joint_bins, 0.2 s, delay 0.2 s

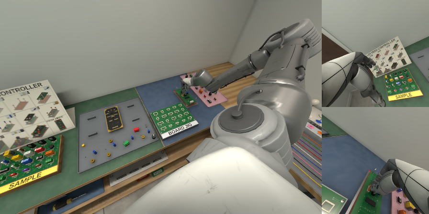R joints 54 99 -107 102 -9 -17 123, 518 -596 60, 7 -1 -100, 97 -25 7, 0, tips 17 43 135, 18 55 136, 7 47 79, -11 43 70. L joints 52 73 -16 126 73 -100 54, 579 344 417, 0 0 -100, -100 0 0, 104, tips 9 10 133, 25 -112 135, 6 -113 135, -11 -113 131. Torso joints 820. Base. Head -39 48. Camera 115 -51 637, 51 -42 -75, -63 -77 0

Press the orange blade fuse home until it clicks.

126 127 129 128 127 127 129 0 128 128 128 128 128 128 128 128 127 128 129 127 128 128 128 128 128 128 128 255 128 128 128 128 128 128 128 128 128 128 128 128 128 128 128 128 128 128
